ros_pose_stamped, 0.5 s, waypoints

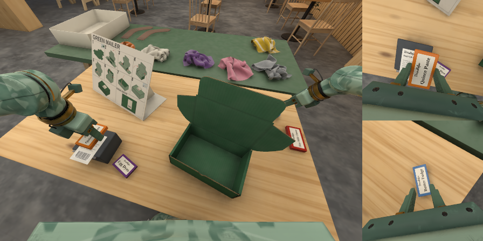R 587 -477 84, 37 24 -90, 53 -85 -2, 36. L 387 301 148, 12 1 -99, -29 -96 -4, 54. Base. Head 0 53. Camera 164 0 528, 60 0 -80, 0 -100 0
right_pose: {position: {x: 0.5865, y: -0.4774, z: 0.0839}, orientation: {x: -0.938, y: -0.265, z: -0.215, w: 0.069}}
right_gripper: {position: 0.0355}
left_pose: {position: {x: 0.3866, y: 0.3011, z: 0.1481}, orientation: {x: -0.987, y: 0.145, z: -0.061, w: 0.014}}
left_gripper: {position: 0.0541}
base: {forward: 0.0000, left: 0.0000, turn_left: 0.000}
head: {pan: -0.001, tilt: 0.932}

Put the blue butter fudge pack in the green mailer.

right_pose: {position: {x: 0.6167, y: -0.4614, z: 0.0179}, orientation: {x: -0.936, y: -0.265, z: -0.221, w: 0.066}}
right_gripper: {position: 0.0755}
left_pose: {position: {x: 0.3859, y: 0.3009, z: 0.1486}, orientation: {x: -0.987, y: 0.145, z: -0.061, w: 0.014}}
left_gripper: {position: 0.0406}
head: {pan: -0.003, tilt: 0.930}
